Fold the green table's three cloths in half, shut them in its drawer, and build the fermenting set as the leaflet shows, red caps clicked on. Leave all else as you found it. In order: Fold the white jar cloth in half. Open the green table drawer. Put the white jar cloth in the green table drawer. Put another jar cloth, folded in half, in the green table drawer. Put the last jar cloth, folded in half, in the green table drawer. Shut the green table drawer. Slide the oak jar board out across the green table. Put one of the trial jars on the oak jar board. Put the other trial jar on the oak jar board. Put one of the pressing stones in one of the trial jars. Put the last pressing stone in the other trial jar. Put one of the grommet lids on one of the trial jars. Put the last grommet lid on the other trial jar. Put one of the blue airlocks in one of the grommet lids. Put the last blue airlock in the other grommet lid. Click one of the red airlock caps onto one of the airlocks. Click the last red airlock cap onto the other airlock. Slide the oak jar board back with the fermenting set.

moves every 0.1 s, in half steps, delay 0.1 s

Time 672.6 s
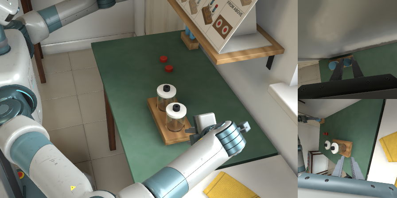C541 R535697428481571568519571432026e475662338 L562712612534594506518500402028e454661605

L498462499
L496466501
L496474501
hold
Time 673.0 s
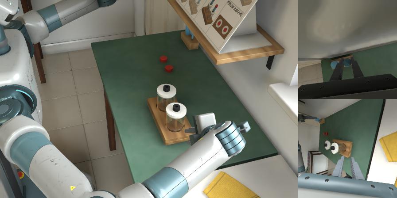C541 R535697428481571568519571432026e475662338 L562706612534594506518500402028e455658604

L498492501
hold
hold
hold
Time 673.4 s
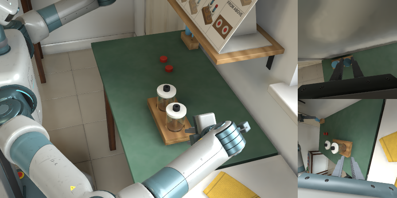C541 R535697428481571568519571432026e475662338 L562705612534594506518500402028e455657604

L472496495
L449492489
L429488486
L422486482e439496559
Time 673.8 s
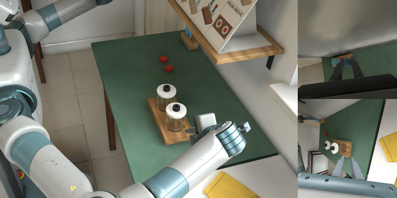C541 R535697428481571568519571432026e475662338 L558704611534594507518500402028e452657607

L413484475498504501500e435494557
L406482465498508501500e431494556
L399480459498510501500e430496554
L396480454499510502500e432494548
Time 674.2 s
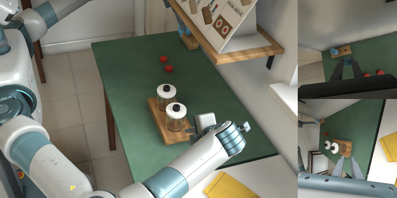C541 R535697428481571568519571432026e475662338 L545702607535594506516500401028e441657617

L394478454499510502500
L394478454499512502500
L394478454498512501500
L399476451498512501500
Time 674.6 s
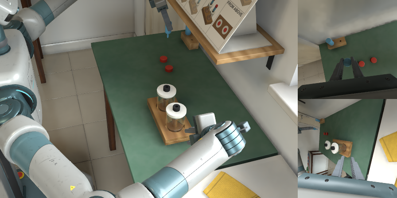C541 R535697428481571568519571432026e475662338 L528698600535594504510501401028e429656625

L419472429498512501500
L440468406499510502500
L457466387499510502500e523474483
L464464377499510502500e536466474
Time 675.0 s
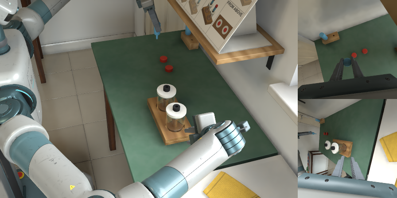C541 R535697428481571568519571432026e476662338 L516694588535594502504500400028e422655629

L466464377499510502500e539464471
L466464375498510501500
L466464377498510501500
L470464376500510500500
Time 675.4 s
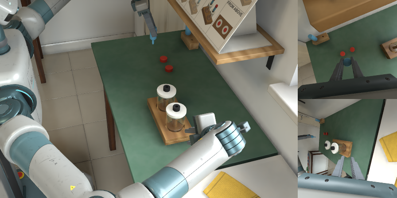C541 R535697428481571568519571432026e476662338 L511689568535594500499500400028e427649625

L486472372500510500500
L505480369500508500500e575466433
L518488366499508502500e582468422
L525492366
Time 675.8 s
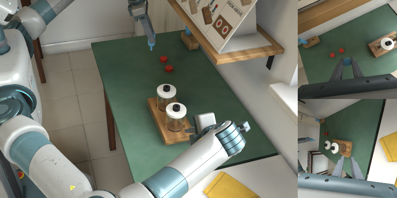C541 R535697428481571568519571432026e476662338 L510685548534594499494500400028e437644617

L527492364498506499500
L527490364499506498500
L527490364499508498500
L527492364
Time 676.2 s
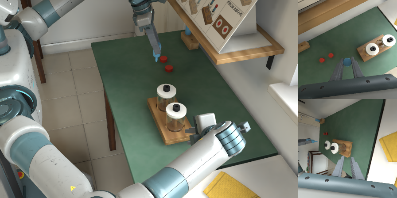C541 R535697428481571568519571432026e476662338 L515684526534594497491500400028e450639603

L527492364498508499500e568480392
L529492365e560478390
L529492367499506498500
L527492366499506498500
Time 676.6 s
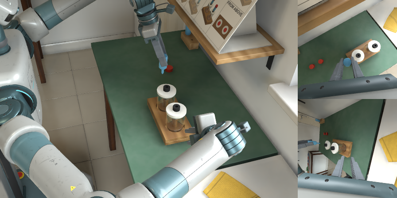C541 R535697428481571568519571432026e476662338 L520682505533594496488500401028e461636586

L527492366501508498500
L526492368
L523498388499506498500
L519502412499504498500
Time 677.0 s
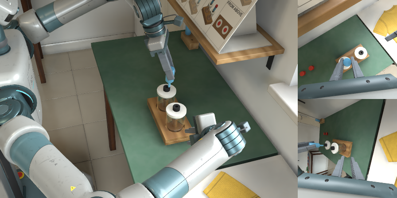C541 R535697428481571568519571432026e476662338 L525682483533594495484501401028e469633566

L516506432
L514508440498502499500
L513510441e514506438
L513510443500502500500e511504441
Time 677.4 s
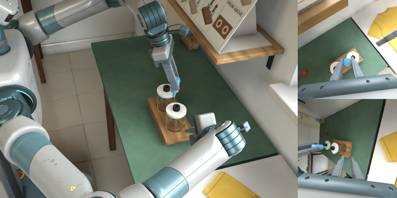C541 R535697428481571568519571432026e476662338 L528683472533594494483500402028e473634554

L509506459
hold
hold
hold
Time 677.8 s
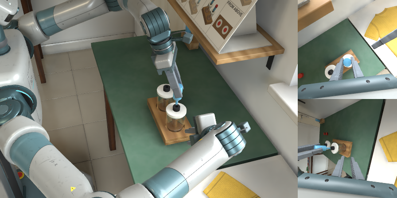C541 R535697428481571568519571432026e476662338 L529684465533594494482500402028e474634547

hold
hold
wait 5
L498502501
L498508501
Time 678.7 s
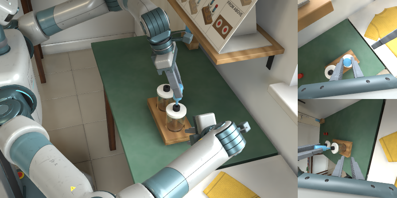C541 R535697428481571568519571432026e476662338 L529684465533594494482500402028e474634547

L498512501
L498512501
L498512501
L496512501
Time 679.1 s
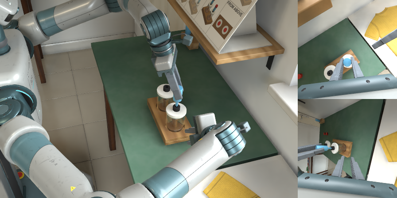C541 R535697428481571568519571432026e476662338 L530686465533594494482500402028e475635547

hold
L498504501
hold
hold
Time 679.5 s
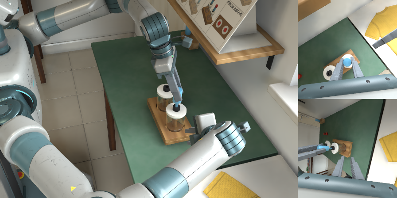C541 R535697428481571568519571432026e476662338 L529688465533594494482500402028e475636547

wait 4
L497496503
hold
hold
L497502503
L498508501
L498514501
L498516501
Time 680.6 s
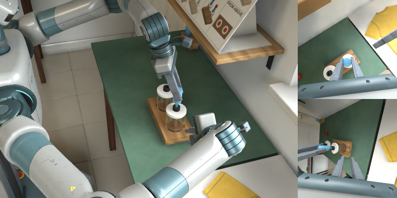C541 R535697428481571568519571432026e476662338 L529688465533594494482500402028e475636547

L496516501
L496514501
L498510501
hold
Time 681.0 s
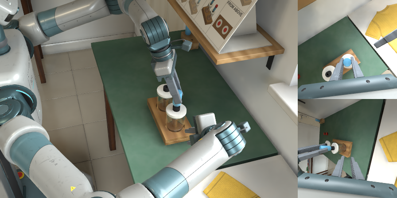C541 R535697428481571568519571432026e476662338 L529691465533594494482500402028e476638548

hold
hold
hold
L498502501
L498504501
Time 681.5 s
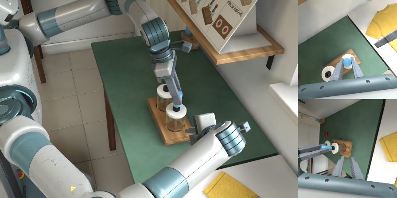C541 R535697428481571568519571432026e476662338 L530692465533594494482500402028e476639548

L498508501
L498508501
hold
hold
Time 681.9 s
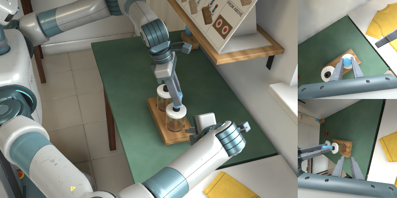C541 R535697428481571568519571432026e476662338 L530693465534594494482500402028e476639548

hold
L498506501
L498510501
L498514501
L498516501
L498518501
hold
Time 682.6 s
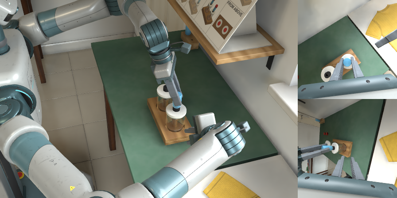C541 R535697428481571568519571432026e476662338 L529693465534594494482500402028e476640548

hold
L498508501
L498502501499500502515
L498500501
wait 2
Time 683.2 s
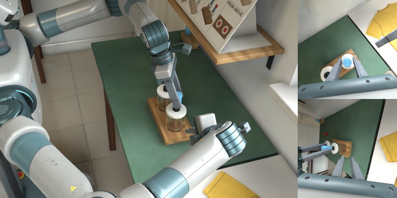C541 R535698428481571568519571432026e476662338 L530694465533594494482500402043e476640548

hold
hold
hold
L493484502
L486470505
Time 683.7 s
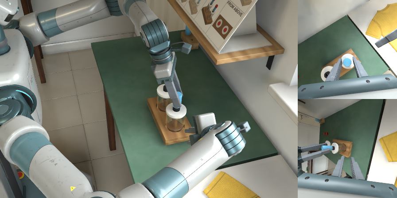C541 R535697428481571568519571432026e476662338 L529693465533594494482500402043e476640548

L480458505
L478454505e490472499
L478454505e488468499
L479458509e489474503
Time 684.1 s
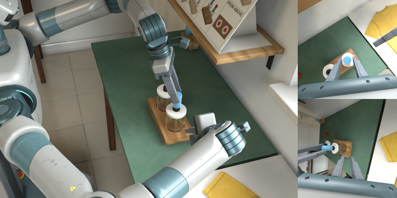C541 R535697428481571568519571432026e476662338 L527687466533594493482500402043e474635549

L477468533
L474482559500498500500
L472492584
L471498594500496500500
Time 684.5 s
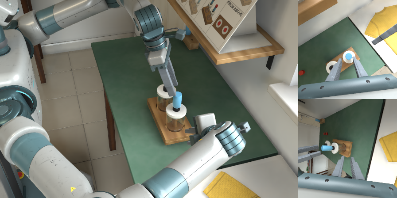C541 R535697428481571568519571432026e476662338 L524683469534594494482500402043e473633553

L471500596500496500500
L470500598500496500500
L469504610502494501500e467506595
L470508624502492501500e460512607
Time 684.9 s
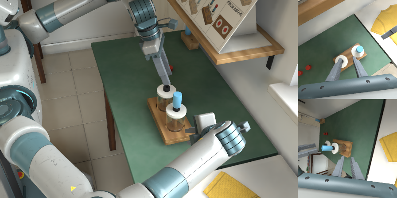C541 R535697428481571568519571432026e476662338 L519683486534594494484500401043e468634571

L470512637501492502500e451516615
L469514643499492502500e444522618
L468516645499492502500
L468514645500492500500
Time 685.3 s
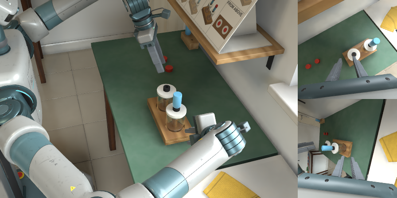C541 R535697428481571568519571432026e476662338 L516685505534594496488500401043e462636586

L468514645502492501500
L468514645502490501500
L468514645501490502500
L468514645499490502500e411530595
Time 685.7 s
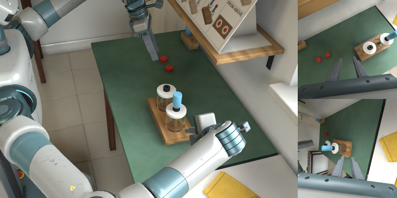C541 R535697428481571568519571432026e476662338 L511687528535594497492500400043e450641604

L468514645500492500500
L470514645500492500500
L484516639502492501500
L502518635502490501500
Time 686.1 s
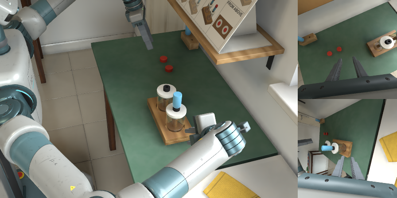C541 R535697428481571568519571432026e475662338 L506690553535594499498499400043e431647622

L516518630502490501500
L520518627502490501500
L523518626500490500500e453526531
L523518626500490500500e456518526
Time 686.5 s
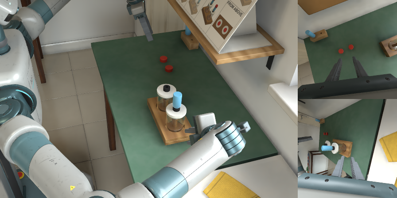C541 R535697428481571568519571432026e476662338 L508693571534594500502500400043e425651627

L523518626500490500500e463520521
L523516626502492499500e468520519
L522516628502492499500e473520516
L528518623502490499500
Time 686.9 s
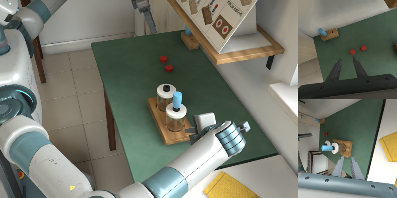C541 R535697428481571568519571432026e476662338 L512696591534594502507499400043e418655631

L554518609501490498500
L582518590501490498500
L607518573500492500500
L617518566502492501500
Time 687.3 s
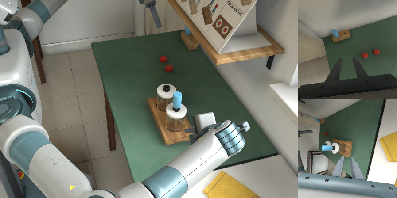C541 R535697428482571568519571432026e476662338 L520699609534594503512499401043e418657631

L622518563502492499500e603498440
L617516559503490497500
L596512546
L571510529
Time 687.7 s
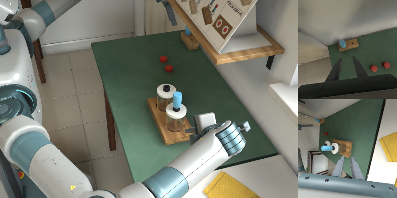C541 R535697428481571568519571432026e476662338 L538702620533594504516499401043e433657623

L552510516
L543510511
L541510509
L537508508
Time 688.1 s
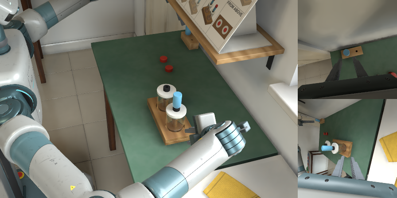C541 R535697428481571568519571432026e475662338 L549704624533594506518500402043e442658616

L526504505
L514502504
hold
hold
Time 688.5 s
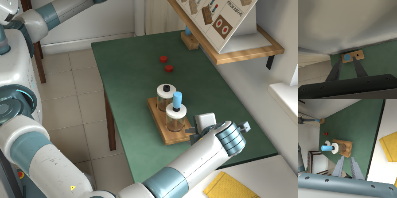C541 R535697428481571568519571432026e475662338 L554705625534594506518500402043e447658612

hold
hold
hold
hold
L498498499
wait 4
L496498499
hold
hold
L502512501500500500497
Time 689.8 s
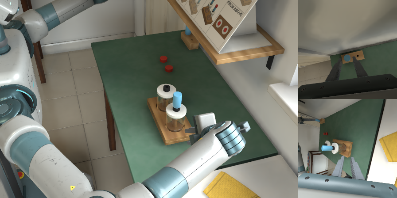C541 R535697428481571568519571432026e475662338 L554705625534594506518500402043e448658612

L508524502
L512536501
L514540504
L514542504500500500500
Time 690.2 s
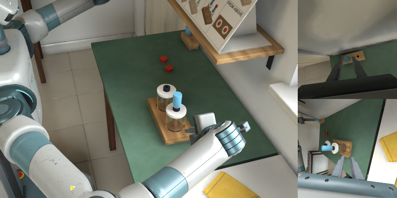C541 R535697428481571568519571432026e475662338 L556709625534594506518500402040e450661610

L512538503
L508528500
hold
hold
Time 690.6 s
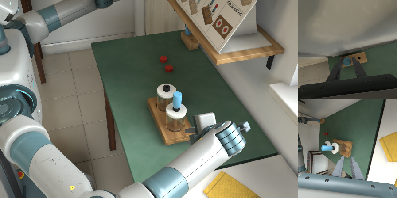C541 R535697428481571568519571432026e475662338 L558715626534594506518500402040e451663609

hold
L498498501
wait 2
L496498499500500500460
hold
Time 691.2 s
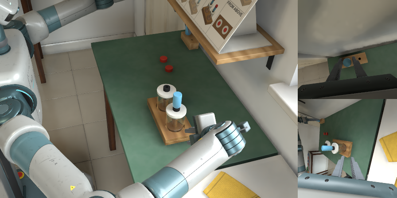C541 R535697428481571568519571432026e475662338 L558716626534594506518500402040e452664608

hold
L498498501
hold
hold
hold
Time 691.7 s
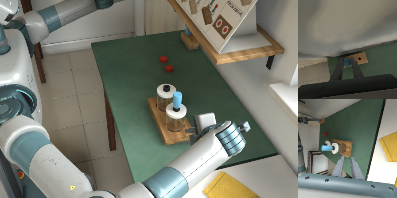C541 R535697428481571568519571432026e475662338 L558716626534594506518500402028e452664608

L496488499
L496478499
L496470499
L498468499
L498468499
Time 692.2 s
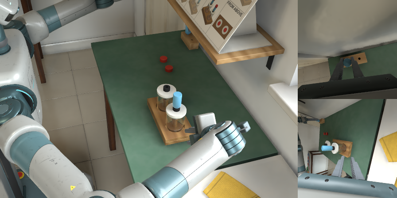C541 R535697428481571568519571432026e475662338 L558713626534594506518500402028e452662608

L498468499
L496466499
L494466498e509478488
L479470494e487482511
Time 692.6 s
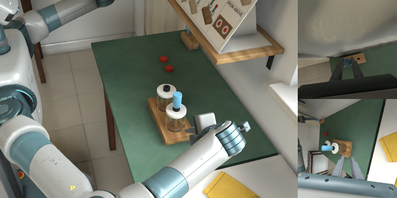C541 R535697428481571568519571432026e475662338 L558708626534594506518500402028e452659607

L461474490e469484531
L445478488
L436478483
L423478470498502501500
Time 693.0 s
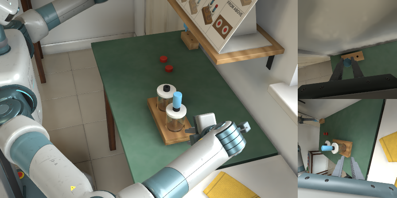C541 R535697428481571568519571432026e475662338 L554704625534594507518501402028e447657612

L410478456498506501500
L400478447498508501500
L393476443498508501500
L391476441498508501500e421496548
